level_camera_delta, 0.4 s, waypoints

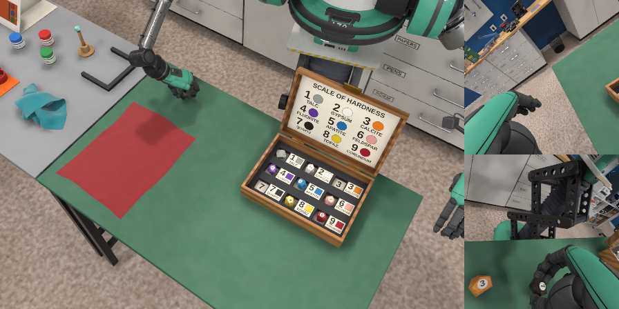R -159 1092 942, 0 100 -1, 98 0 17, 21, tips 14 29 124, 24 65 125, 6 64 125, -10 40 62, -21 39 55. L 486 889 428, -1 100 -1, 49 1 87, 96, tips 15 12 123, 21 -106 124, 4 -106 125, -13 -107 122, -28 -104 102. Base. Camera 1122, 0 84 54, 100 0 0

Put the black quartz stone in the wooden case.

R537480439500489497485t501514496i499492498m500493497r500501495l500501497 L500500499 B500500500
